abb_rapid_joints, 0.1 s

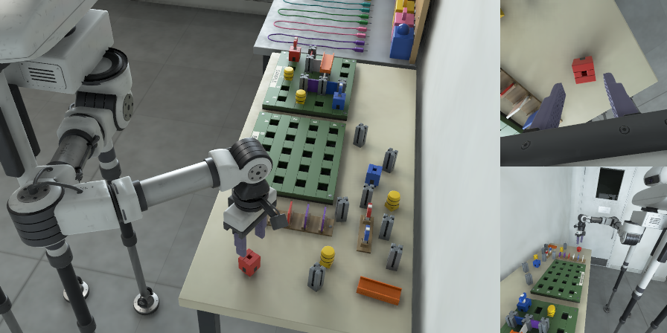R joints 87 97 -84 122 -82 92 -119, 607 -176 925, 1 -1 -100, -43 -90 0, 52. Torso joints 606. Base. Camera 760 -872 1807, -16 71 -69, 98 22 0
MoveAbsJ [87.2,96.5,-83.6,122.4,-81.8,91.8,-118.7], vmax, fine, tool0;
g_MoveTo 51.6;
Set_torso [606.4];
Set_base [0.0,0.0,0.0];

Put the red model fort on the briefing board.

MoveAbsJ [87.2,95.1,-86.6,122.8,-84.5,90.1,-116.6], vmax, fine, tool0;
Set_base [-0.2,-0.1,0.0];
